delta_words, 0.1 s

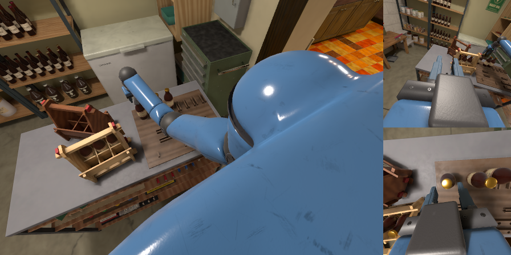R -317 672 628, -18 94 29, 85 0 53, 51. L -452 433 -194, -53 13 84, 84 -5 54, 26. Base. Camera 878, 0 84 54, 100 0 0

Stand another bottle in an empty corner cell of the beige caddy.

R left 3 down 9 away 3 L right 0 B500500500
